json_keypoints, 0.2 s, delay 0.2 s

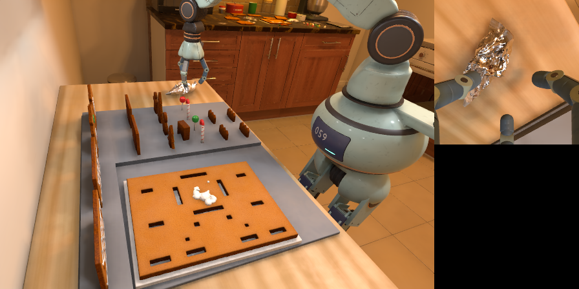R 390 -460 66, 0 -1 -100, -34 94 -1, 66, tips 0 -41 147, 36 21 147, -35 21 147. Base. Camera 706 514 447, -36 -75 -55, -92 37 10
{"arm": {"points": [389.9, -458.3, 186.0, 404.5, -500.3, 66.5, 375.5, -419.0, 65.5], "thumb": [0.0, -41.3, 146.6], "index": [35.6, 20.7, 146.7], "middle": [-35.2, 20.9, 147.1]}, "base": [0.0, 0.0, 0.000]}

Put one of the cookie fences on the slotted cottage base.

{"arm": {"points": [388.1, -449.4, 195.9, 398.9, -485.9, 76.3, 377.5, -415.5, 75.5], "thumb": [0.0, -32.3, 146.6], "index": [28.1, 16.2, 146.7], "middle": [-27.2, 15.4, 147.0]}, "base": [-0.1, 0.0, 0.000]}
